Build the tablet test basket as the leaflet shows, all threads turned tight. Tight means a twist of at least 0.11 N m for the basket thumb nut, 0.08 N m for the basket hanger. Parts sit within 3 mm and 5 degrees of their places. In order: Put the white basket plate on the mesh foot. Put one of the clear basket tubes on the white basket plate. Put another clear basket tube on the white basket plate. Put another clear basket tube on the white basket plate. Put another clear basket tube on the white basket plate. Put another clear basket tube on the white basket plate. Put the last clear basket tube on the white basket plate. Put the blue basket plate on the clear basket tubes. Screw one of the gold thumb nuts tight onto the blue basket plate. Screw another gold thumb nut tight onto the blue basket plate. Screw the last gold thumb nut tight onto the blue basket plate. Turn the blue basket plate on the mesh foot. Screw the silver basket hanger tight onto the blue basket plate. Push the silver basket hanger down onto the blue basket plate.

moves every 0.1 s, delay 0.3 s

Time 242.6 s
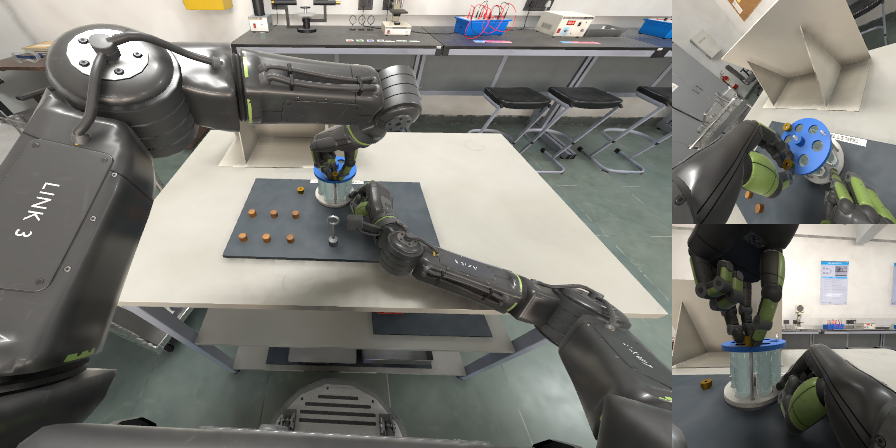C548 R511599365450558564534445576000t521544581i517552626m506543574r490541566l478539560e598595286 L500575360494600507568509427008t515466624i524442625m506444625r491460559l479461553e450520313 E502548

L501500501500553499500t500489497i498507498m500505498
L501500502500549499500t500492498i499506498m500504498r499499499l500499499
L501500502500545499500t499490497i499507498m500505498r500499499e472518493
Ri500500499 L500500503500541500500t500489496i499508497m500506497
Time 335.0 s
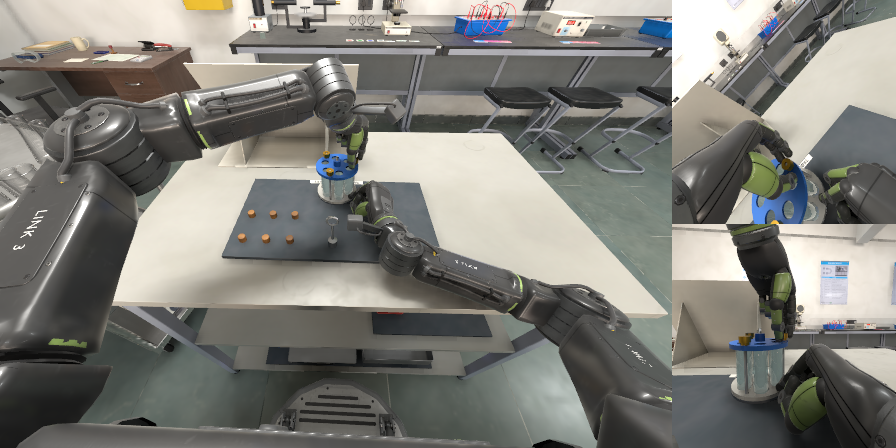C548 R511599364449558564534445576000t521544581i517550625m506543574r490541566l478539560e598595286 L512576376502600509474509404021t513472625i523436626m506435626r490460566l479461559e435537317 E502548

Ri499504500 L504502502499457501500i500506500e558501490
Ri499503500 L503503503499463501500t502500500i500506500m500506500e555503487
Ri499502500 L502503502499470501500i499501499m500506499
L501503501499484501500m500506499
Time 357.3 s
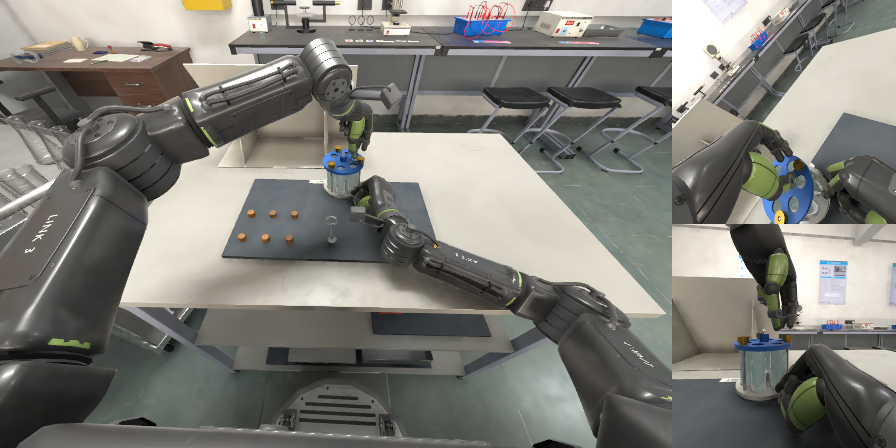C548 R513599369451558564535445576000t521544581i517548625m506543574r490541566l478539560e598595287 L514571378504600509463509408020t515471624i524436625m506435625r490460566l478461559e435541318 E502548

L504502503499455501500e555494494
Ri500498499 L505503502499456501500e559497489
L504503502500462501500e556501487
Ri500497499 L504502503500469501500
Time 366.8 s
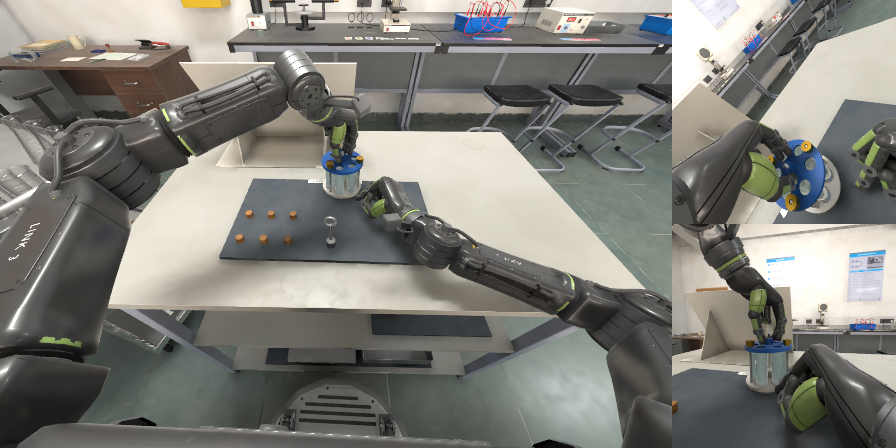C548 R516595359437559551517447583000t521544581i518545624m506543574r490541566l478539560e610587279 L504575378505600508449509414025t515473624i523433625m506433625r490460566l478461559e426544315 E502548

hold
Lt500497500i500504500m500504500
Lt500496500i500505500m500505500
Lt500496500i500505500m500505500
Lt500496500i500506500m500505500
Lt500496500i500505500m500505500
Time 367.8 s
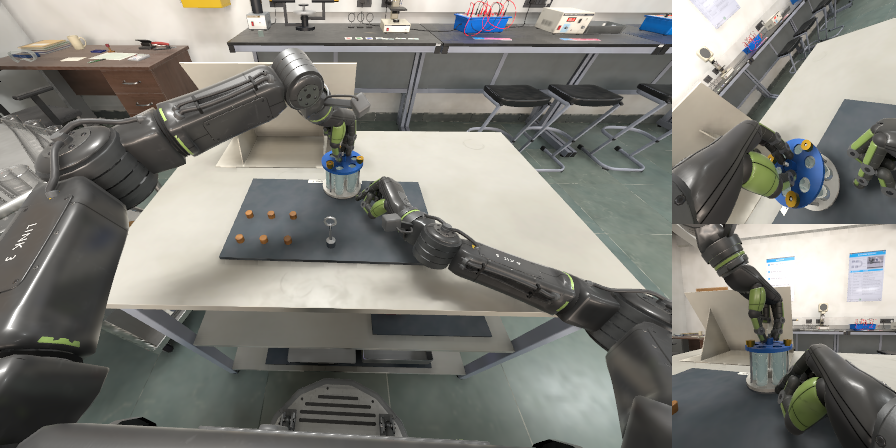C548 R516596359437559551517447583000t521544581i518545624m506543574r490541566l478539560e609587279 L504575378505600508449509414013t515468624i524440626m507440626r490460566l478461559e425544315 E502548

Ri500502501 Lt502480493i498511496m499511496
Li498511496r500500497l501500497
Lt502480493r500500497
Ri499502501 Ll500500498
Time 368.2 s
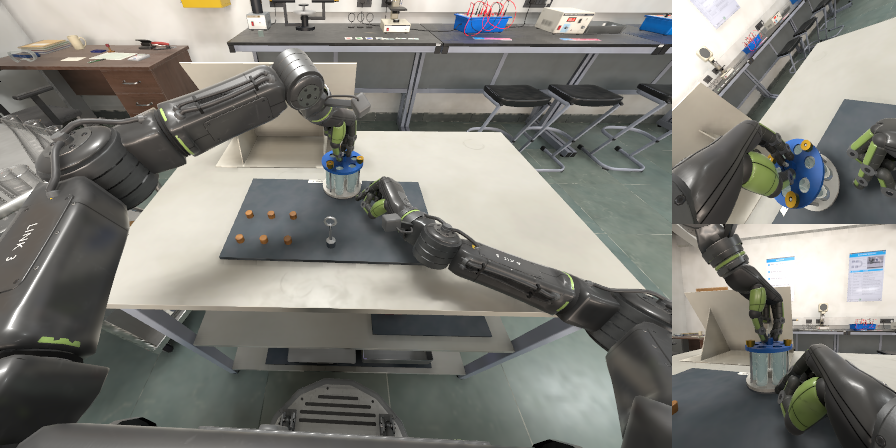C548 R516596359437559551517447583000t521544581i518545624m506543574r490541566l478539560e609587279 L504575378505600508449509414009t515467624i524443625m506442625r490460564l479460557e425544315 E502548

Lr500500497l500500498
hold
Ri500501500 Lr500499497l500499498
L499496498500498500500
L498494497500495500500
L496493493500488500500r499499499l500499498
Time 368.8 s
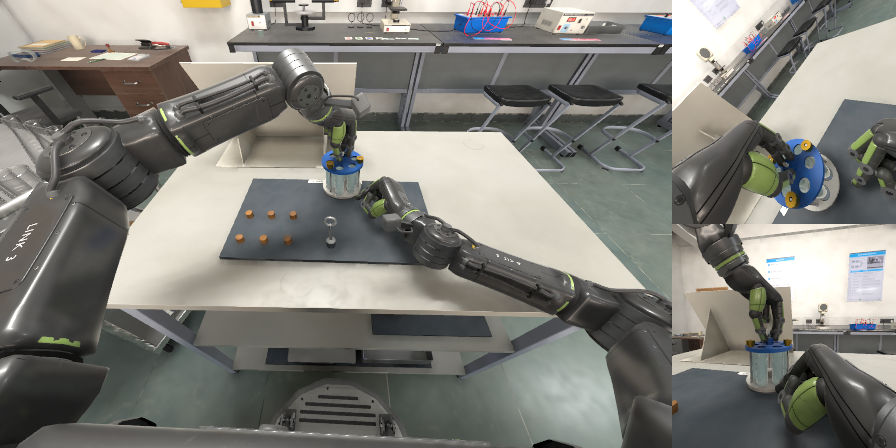C548 R516596359437559551517447583000t521544581i517547624m506543574r490541566l478539560e609587279 L504575378505600508449509414009t515467624i524443625m505442625r490460559l479460554e425544315 E502548

R499498498i500502501 L494495488500480500500
Ri499503501 L493499485500475500500t501488496r500499499
L493501486500474500500r500499499l500499500e505491500
L493500487500475500500t499512505i501497502m501496503r500501504l500501504e509489501
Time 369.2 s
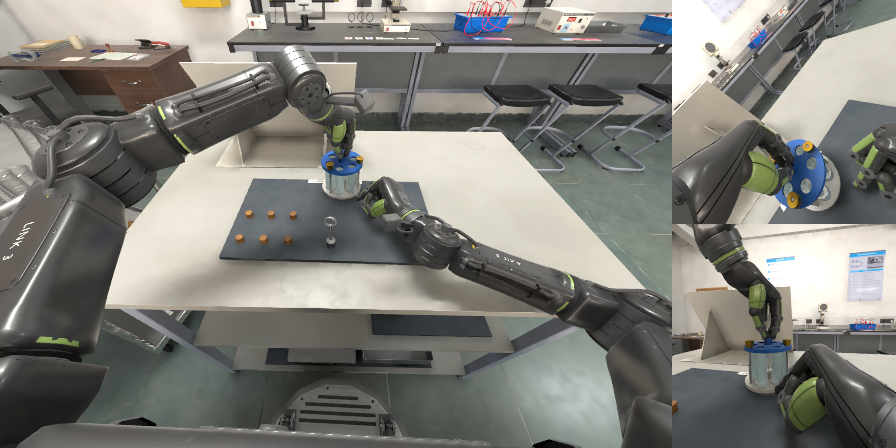C548 R516596359437559551517447583000t521544580i518545623m506543574r490541566l478539560e609587279 L503573377504600508457509410000t515460622i523446624m505445625r490459557l479459552e425542314 E502548

L493499487500475501500t500508505i501499502m501499503r500502510l501503509
L493499486500475501500i500501501
L493499486500474500500t499503503i500504500
L494500486499476500500t500499499i499503499m500502499r500500501
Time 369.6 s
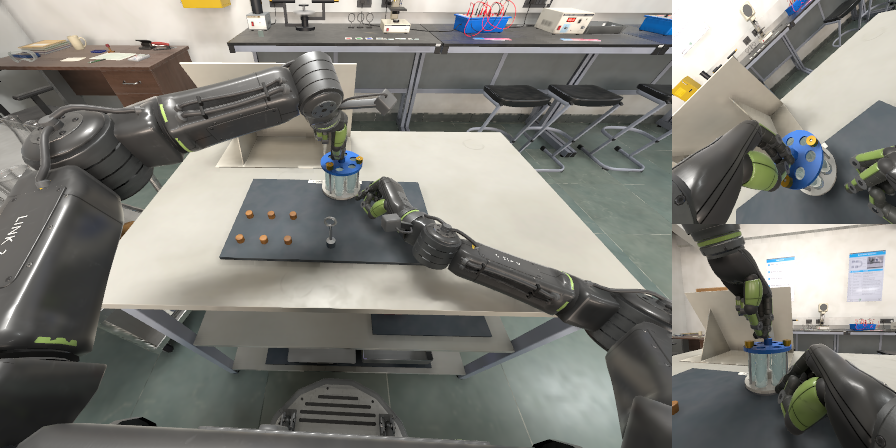C548 R515596359437559551517447583000t521544581i517546624m506543574r490541566l478539560e609587279 L500573371501600509493509401000t515452620i523448624m505450623r490458557l478458552e427539314 E502548

L496500491499484500500t501490496i498506498m499506497r500500498l500499498
Lr500500497l501500497
Lt500497499i500502499m500502499r500500497l501500497
L499499499500500500500m500501500r500500498
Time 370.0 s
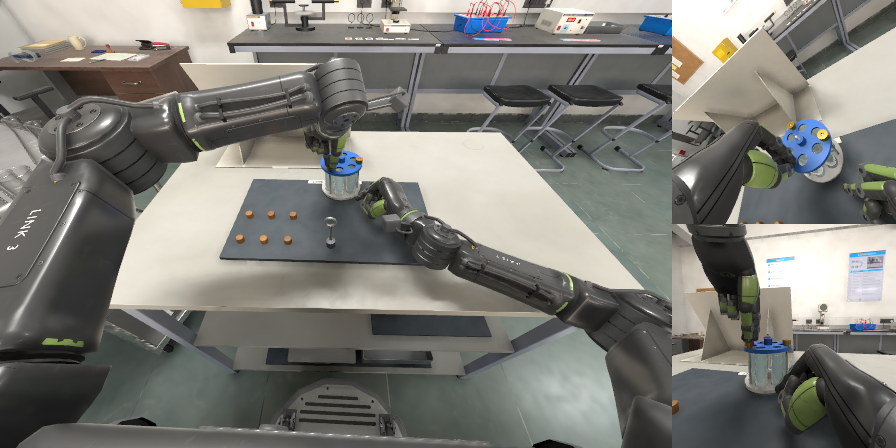C548 R515596359437559551517447583000t521544581i517546624m506543574r490541566l478539560e609587279 L498574366498600509529509405000t515458624i524448626m506449625r490460566l479461560e433537315 E502548

L499494499t500499500i500500499m501499500l500499499
L499486499t500506501i501494501m501492501r500500501l500500501
L501484503500506500500t500513501i500488501m500486501r500500502l500500503
L503489507500515500500t500515500i500486500m500485500l500500503
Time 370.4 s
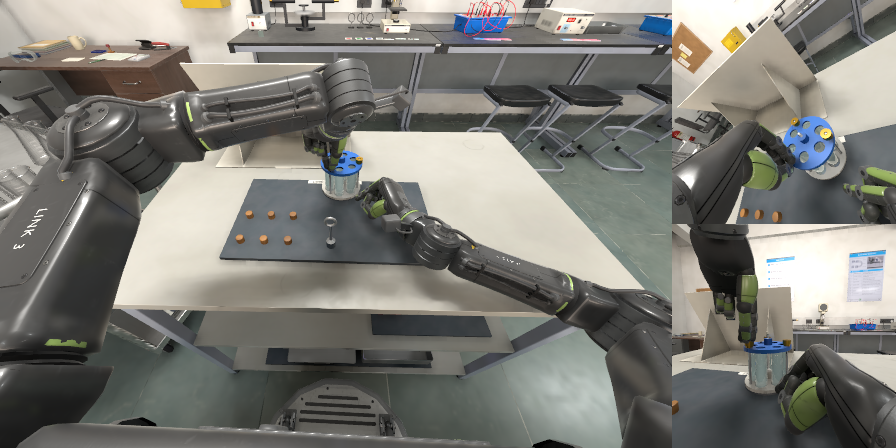C548 R515596359437559551517447583000t521544581i517546624m506543574r490541566l478539560e609587279 L497574365497600508535509407000t515458624i524449625m506450625r490460563l479461556e434537316 E502548

L504495511500523500500r500500502l500500502
L505498513500527500500m500496500r500500502
L505499514501528499500
L505499514501528499500e486507498
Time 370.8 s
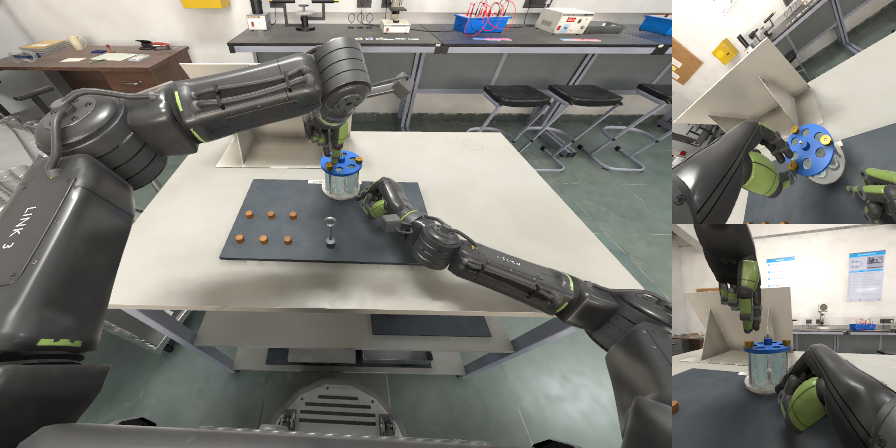C548 R515596359437559551517447583000t521544581i517546624m506543574r490541566l478539560e609587279 L498569367498600508521508403019t515470624i524436625m506436625r490460565l479461559e433535315 E502548

L506499513500528500500
L506499513500527500500
L504503510501520499500
L501508504501509499500
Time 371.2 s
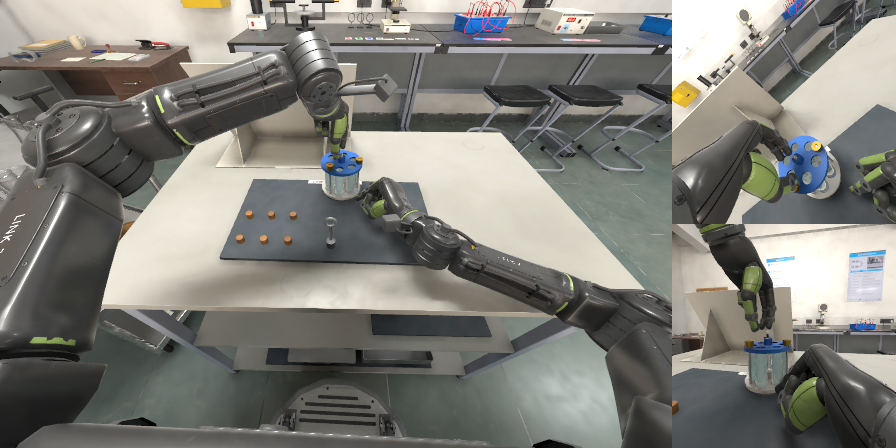C548 R515596359437559551517447583000t521544581i517546624m506543574r490541566l478539560e609587279 L501569374502600508479509402025t516473624i524433625m506433625r490460566l479461560e427538314 E502548

L499507500
L499503498500500500500
hold
hold
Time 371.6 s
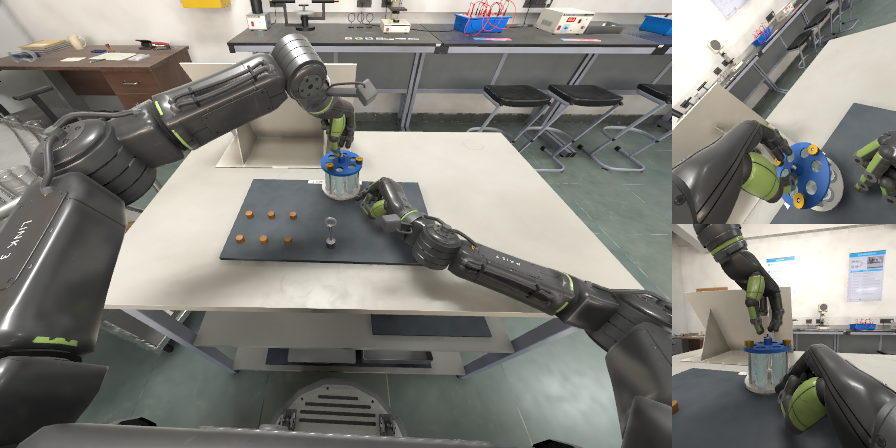C548 R515596359437559551517447583000t521544581i517546624m506543574r490541566l478539560e609587278 L503571377504600508457509410025t516473624i524433625m506433625r490460566l479461560e426542314 E502548

hold
L500503500
L500507500
L501510499
L500509499t499496500i500504500m500505500
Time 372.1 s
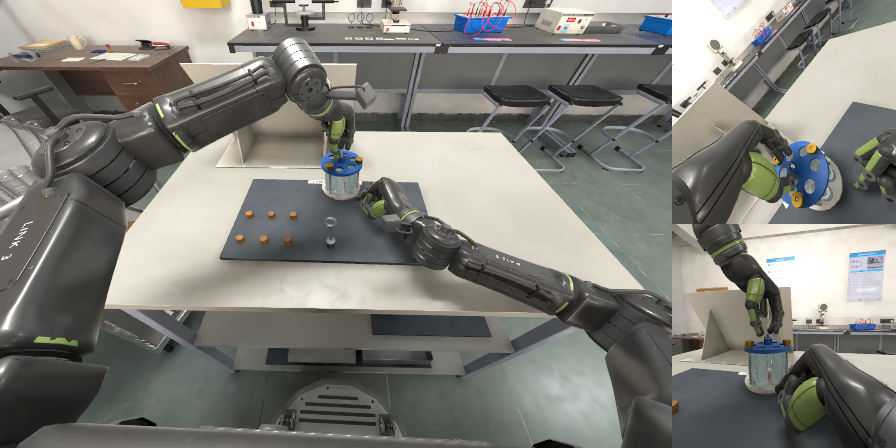C548 R515596359437559551517447583000t521544581i517546624m506543574r490541566l478539560e609587279 L503572377504600508457509410025t516473624i524433625m506433625r490460566l479461560e425543314 E502548

L500505499
Li500504501m500505500
Lt500497501i500504501m500505500
Lt500497501i500505500m500505500
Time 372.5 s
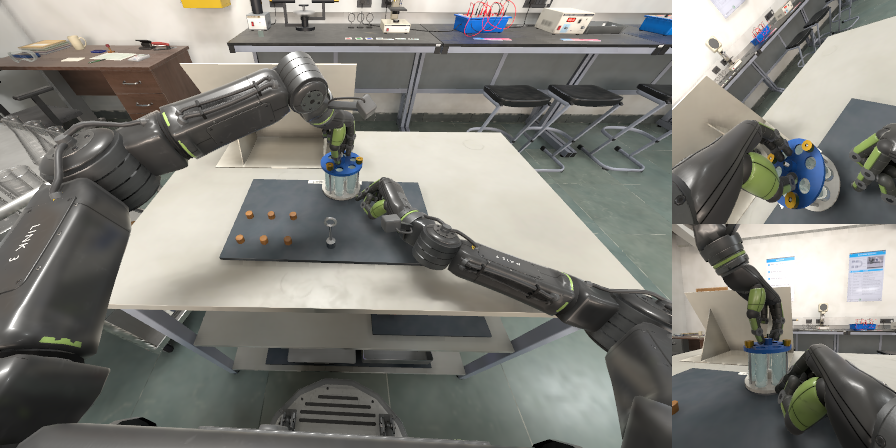C548 R515596359437559551517447583000t521544581i517546624m506543574r490541566l478539560e609587279 L503576377504600508457509410021t515472624i524435625m506436626r490460566l479461560e425545315 E502548

Lt500496500i500507499m500506500
Lt500501500i500507500m500503500
Lt501493498i499503499m500503498
Lt502481494i498507497m499507496r500500498l500499498
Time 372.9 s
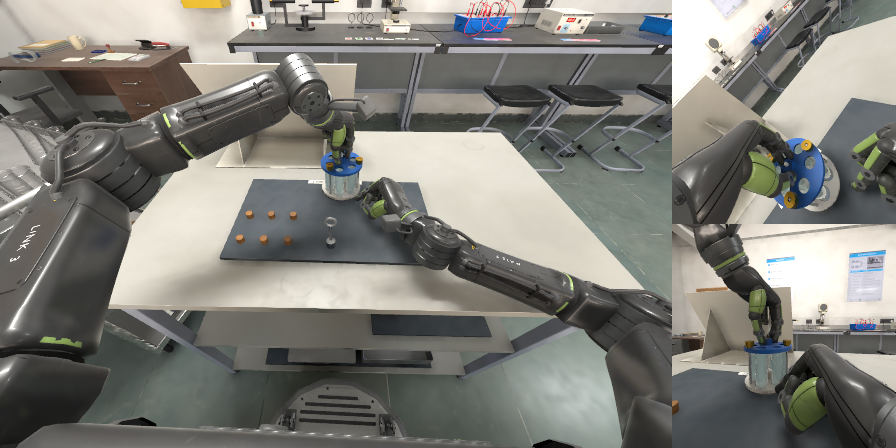C548 R515596359437559551517447583000t521544581i517546624m506543574r490541566l478539560e609587279 L503576377504600508457509410013t515469625i524440626m506441626r490460566l479461560e425545315 E502548

Lt503472490i497510495m499511494r500500497l500500497
Lt503478492i498509496m499509495r500500497l501500497
Lt503480493i498510496r500500497l501500497
Lr500500497
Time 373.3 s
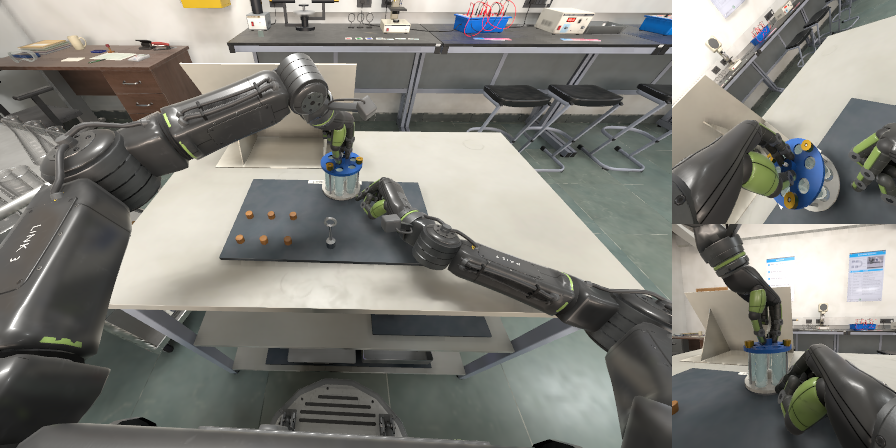C548 R515596359437559551517447583000t521544581i517546624m506543574r490541566l478539560e609587279 L504576377504600508457509410009t514468624i524443626m506443625r490460565l479461558e425545315 E502548

Lm500509496r500500497l500500498
Lr500500497l500500498
hold
Lt502480493r500499497l500499498
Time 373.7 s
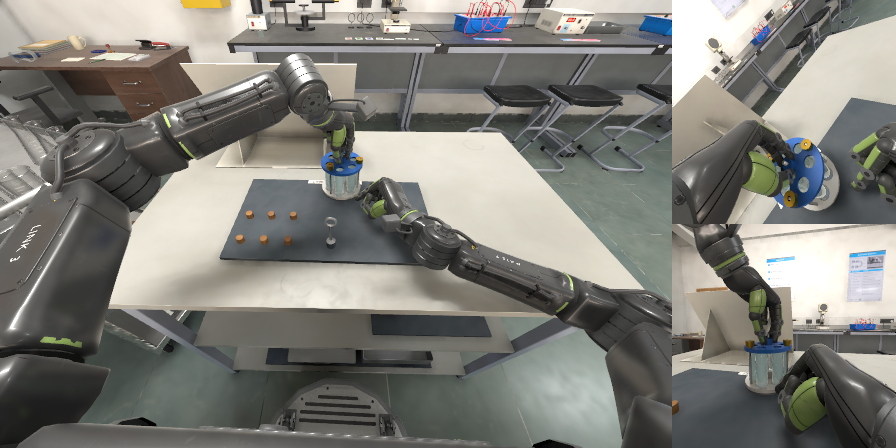C548 R515596359437559551517447583000t521544581i517546624m506543574r490541566l478539560e609587279 L503576377504600508457509410008t515466624i525442625m506444625r490460561l479461555e425545315 E502548

hold
L500498500
Lr499499499l500499499
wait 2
L500496499i497511496r500499499l500499499
